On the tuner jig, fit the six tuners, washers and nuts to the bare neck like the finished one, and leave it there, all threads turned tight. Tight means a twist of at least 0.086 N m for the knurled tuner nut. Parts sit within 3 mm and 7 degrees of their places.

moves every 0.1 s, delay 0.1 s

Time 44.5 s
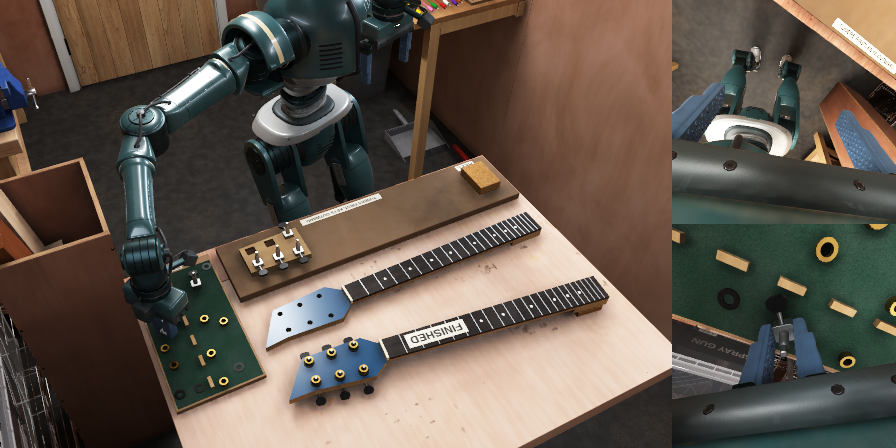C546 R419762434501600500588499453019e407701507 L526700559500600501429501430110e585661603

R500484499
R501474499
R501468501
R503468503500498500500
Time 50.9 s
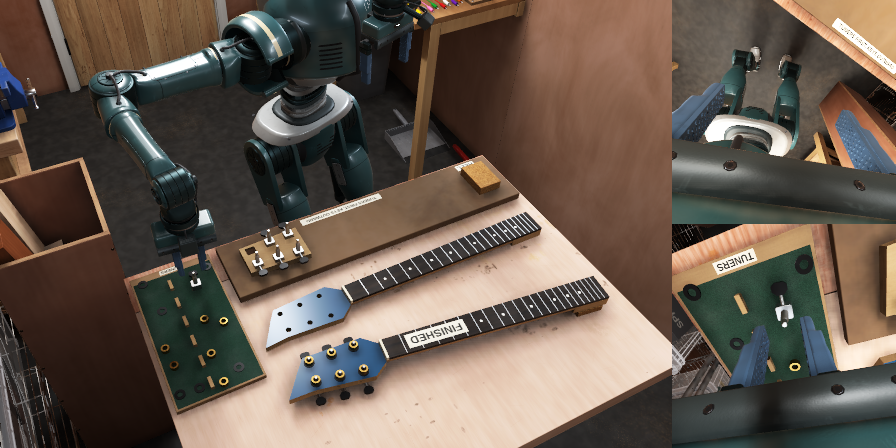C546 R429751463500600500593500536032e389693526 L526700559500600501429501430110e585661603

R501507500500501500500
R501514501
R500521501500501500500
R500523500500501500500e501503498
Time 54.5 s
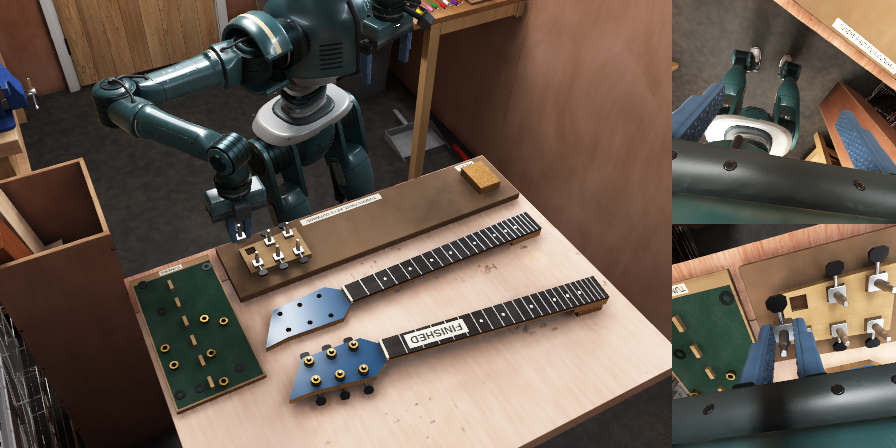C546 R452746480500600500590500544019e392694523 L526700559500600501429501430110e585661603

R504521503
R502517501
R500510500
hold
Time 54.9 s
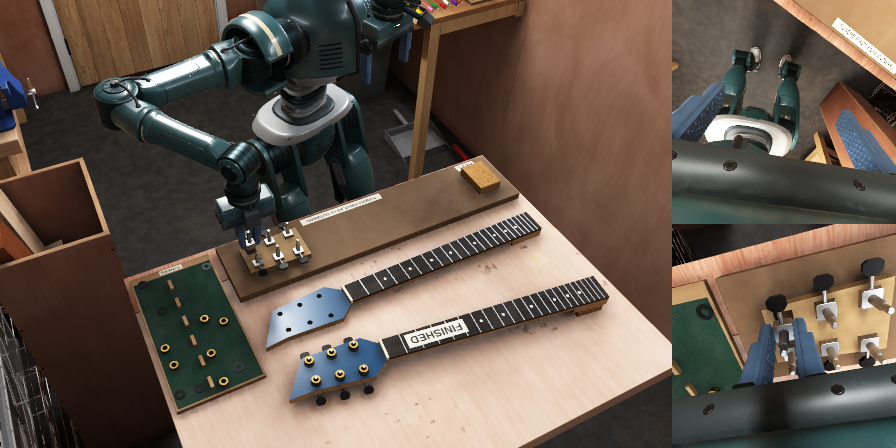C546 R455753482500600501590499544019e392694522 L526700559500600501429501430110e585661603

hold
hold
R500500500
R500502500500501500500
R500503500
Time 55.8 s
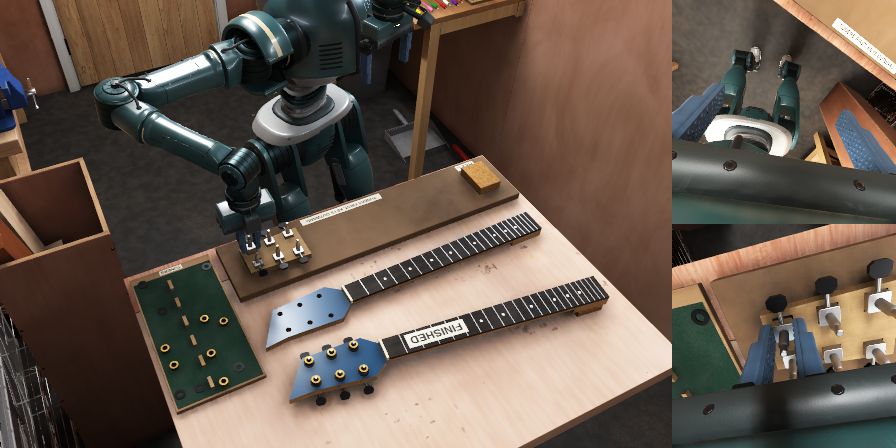C546 R455756482500600500590499544019e392694522 L526700559500600501429501430110e585661603

R499505500
R500504500
R500502500
hold
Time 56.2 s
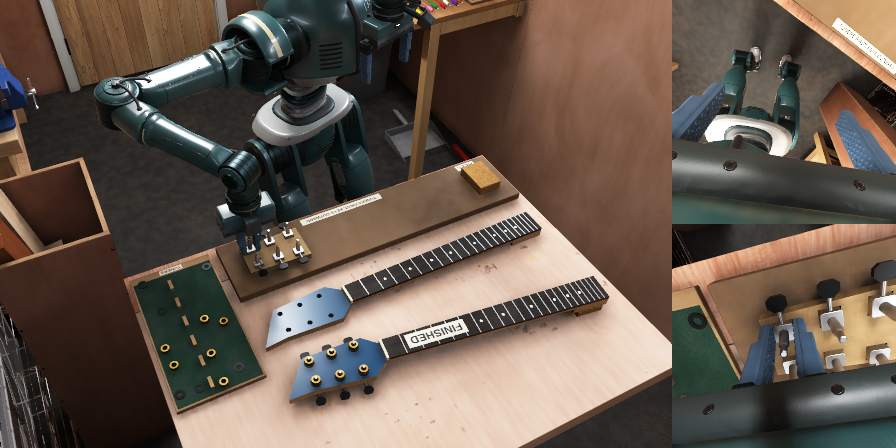C546 R455758482500600500590500544019e392694522 L526700559500600501429501430110e585661603

hold
R500501500500500500510
R500501500500500500509
hold
hold
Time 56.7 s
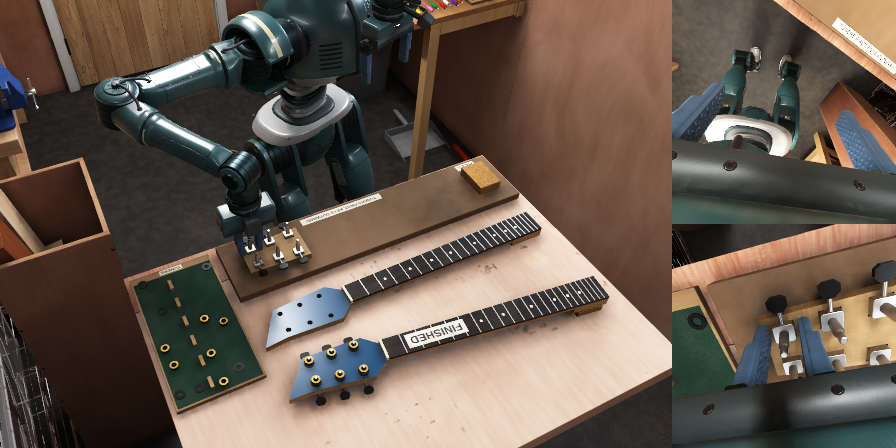C546 R455758482500600500590500544028e392694522 L526700559500600501429501430110e585661603

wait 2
R500492500
R500484500
R501476500
R503474499
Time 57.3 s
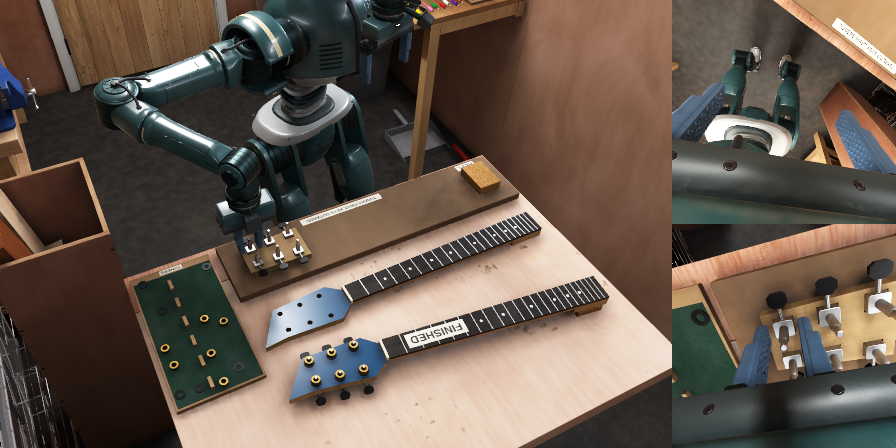C546 R455755482500600500590500544028e392694522 L526700559500600501429501430110e585661603

R510477498500499501500
R519483498500497500538
R528491497500491500500
R535497496500485500500
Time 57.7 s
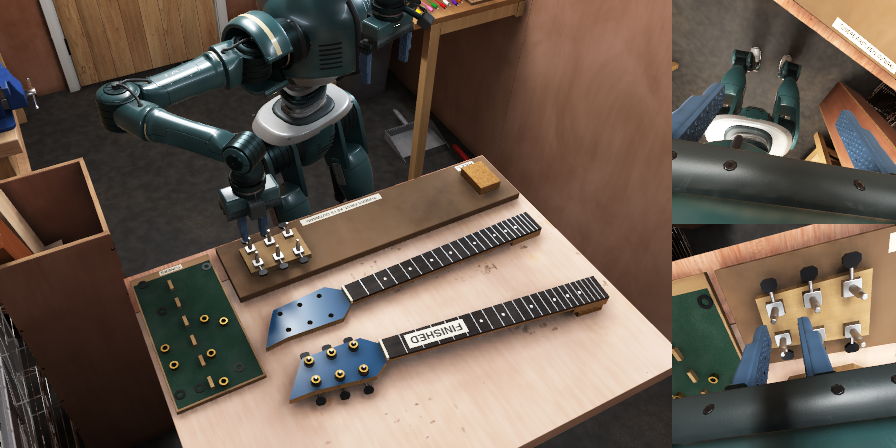C546 R459746482500600500589500545028e395695519 L526700559500600501429501430110e585661603

R545501496500477500500
R553502495500471500500
R556501495500468500500
R556501495500468499500e547506471
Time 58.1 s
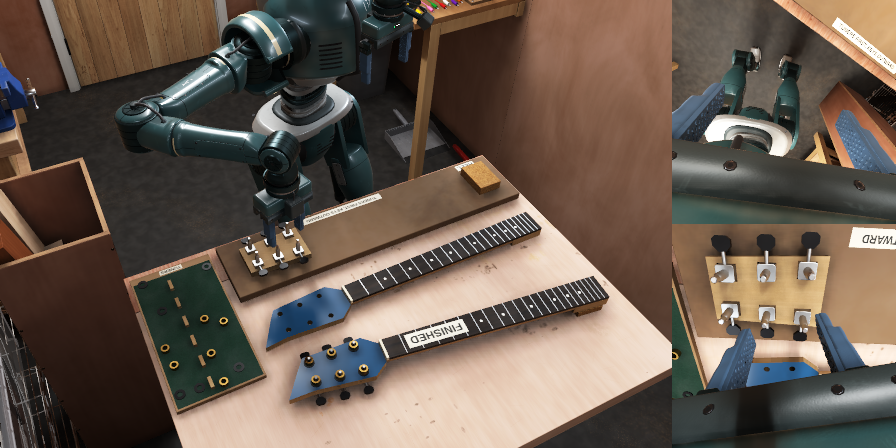C546 R477745480500600500571500570065e408699506 L526700559500600501429501430110e585661603

R557501495500467499500
R557501494499467499500
R556501495499467500500
R556501495500468500500
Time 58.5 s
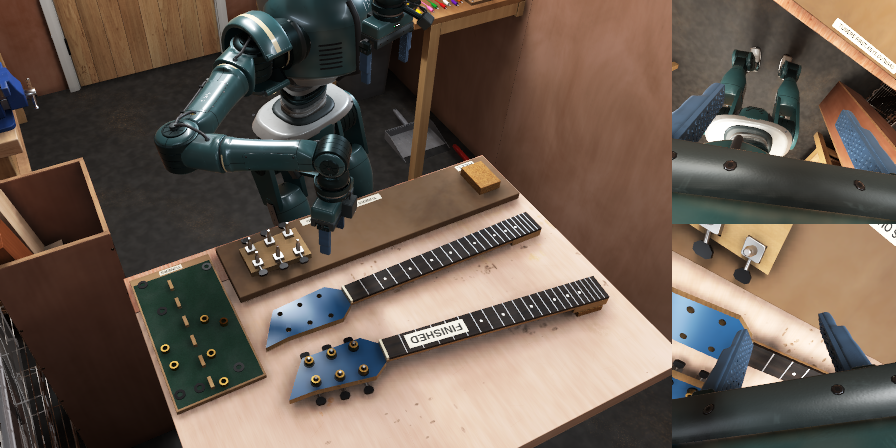C546 R501745478500600500530500595066e429701495 L526700559500600501429501430110e585661603

R556501495500468499500
R554501494499469499500
R547501495499472499500
R540503496500477500500
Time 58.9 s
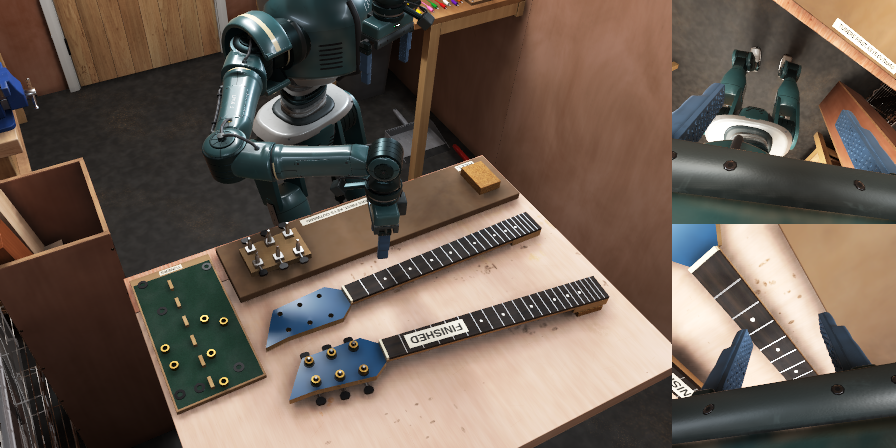C546 R524745475501600500484500599066e452703491 L526700559500600501429501430110e585661603

R534508497500482500500
R529513497499487499500
R518516498499493499500
R508516499500497500500
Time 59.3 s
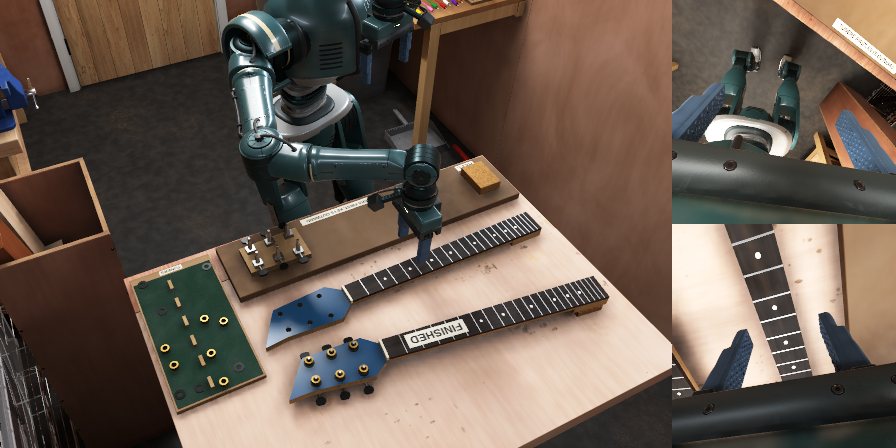C546 R539748474501600500458500591066e467703493 L526700559500600501429501430110e585661603

R503511499
hold
hold
hold
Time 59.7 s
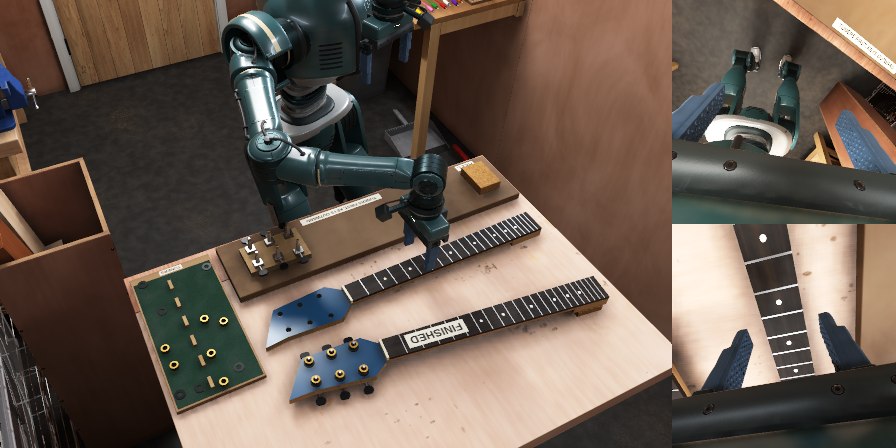C546 R542753474501600500455500589066e470705493 L526700559500600501429501430110e585661603

R500506500
R500513499500501500500
R500521499
R500524500
R500523501
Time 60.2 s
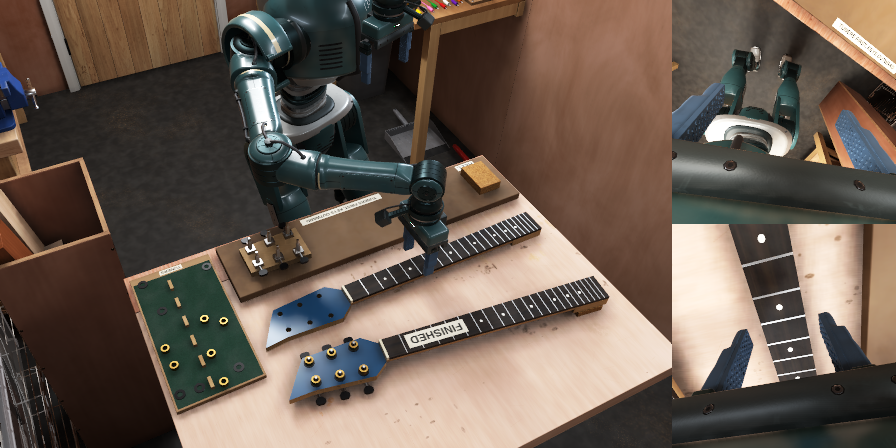C546 R542758473501600500456500590066e470707493 L526700559500600501429501430110e585661603

R500516500
R500508500
hold
R500500500
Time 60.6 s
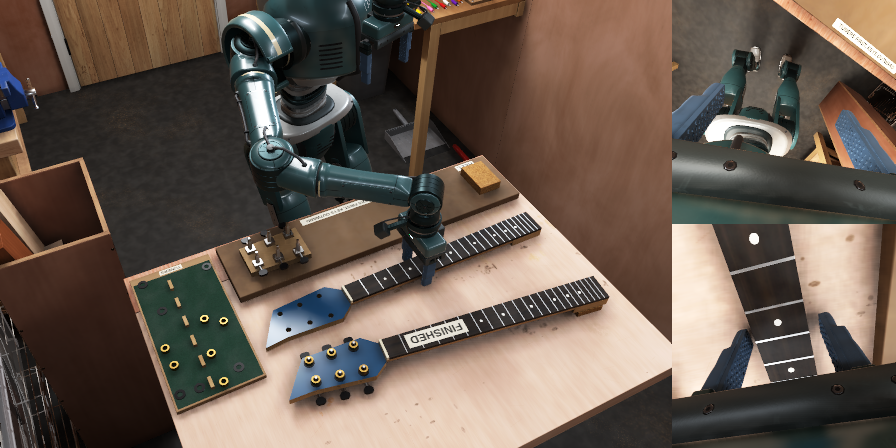C546 R542765473501600500456500590066e470710494 L526700559500600501429501430110e585661603

R500500500499500500460
R500500500499500500460
R500500500500500500460
R500500500500500500460
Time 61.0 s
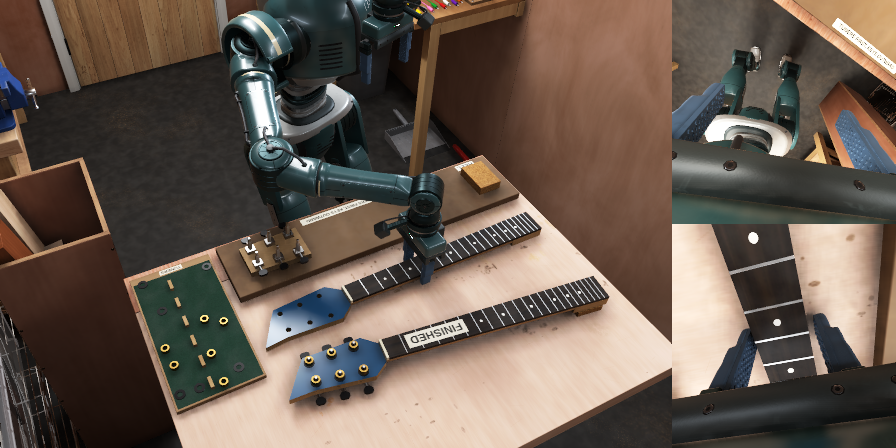C546 R542765473501600499456501590052e470710494 L526700559500600501429501430110e585661603

R500500500500500500460
R500500500500500500490
R500500500500500500490
R500500500500500500490
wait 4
R500494500
R500488500
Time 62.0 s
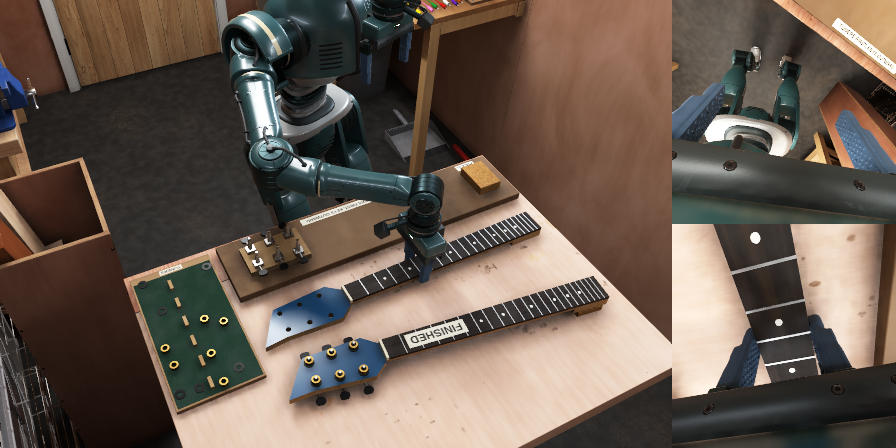C546 R542765473501600500456501590047e470710494 L526700559500600501429501430110e585661603

R501477500
R500469500
R500463500
R500462500
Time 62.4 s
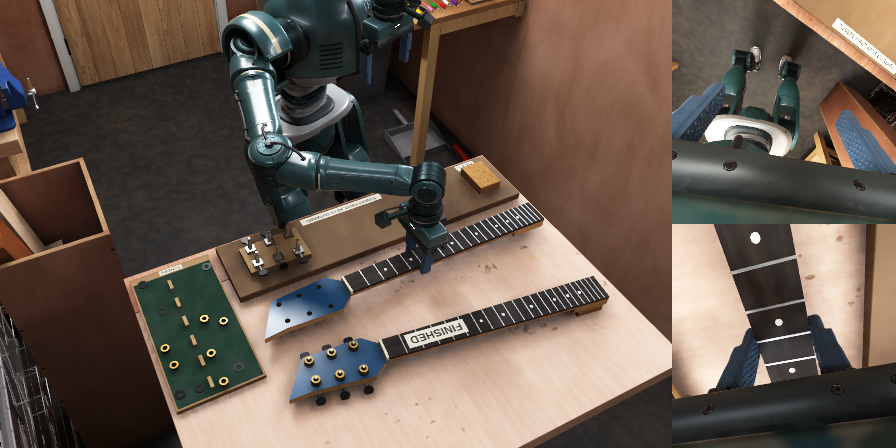C546 R542756473500600499456501590047e470707493 L526700559500600501429501430110e585661603

R500466502
R498472505
R495479511
R492484517
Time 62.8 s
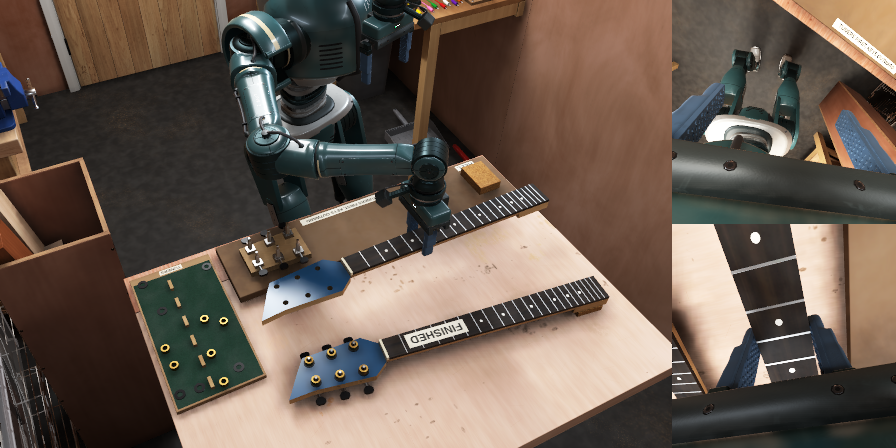C546 R541743475501600499456501590047e470701493 L526700559500600501429501430110e585661603

R490490522
R489495526
R485498532501500500500
R483498537
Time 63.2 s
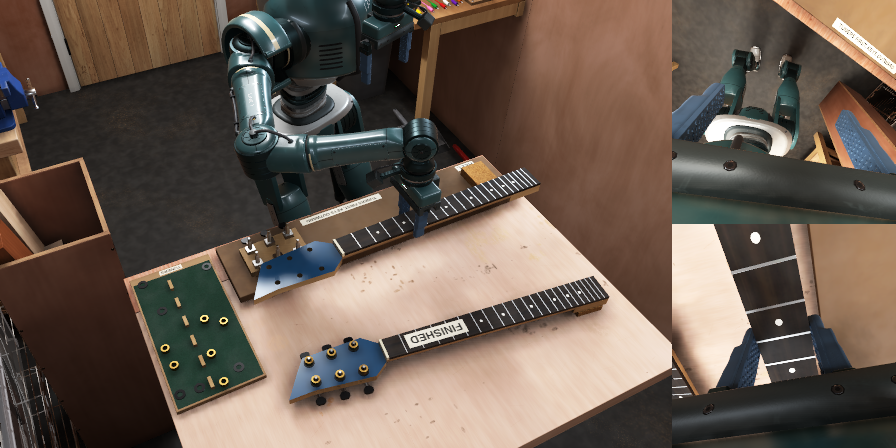C546 R537741484501600499456501590047e464701492 L526700559500600501429501430110e585661603

R482497539
R483498538e484499499
R486498532e487497499
R489499526
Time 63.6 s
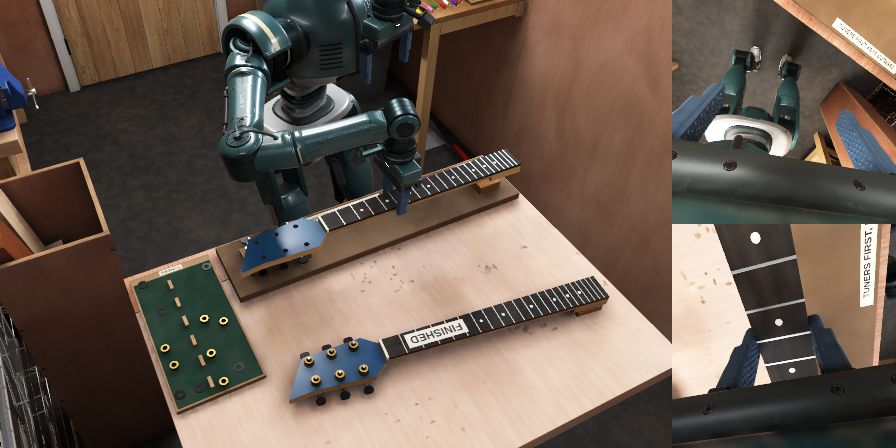C546 R529741500501600499457501590047e457701491 L526700559500600501429501430110e585661603

R490500521
R491501519
R494504514
R496506509
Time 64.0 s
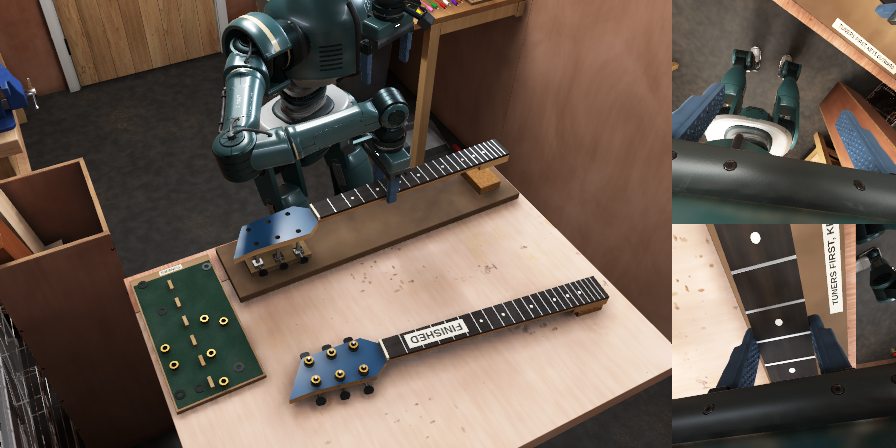C546 R525742509501600500456501590047e454701491 L526700559500600501429501430110e585662603

R498504504500500500500
hold
hold
R501501501
R501503501
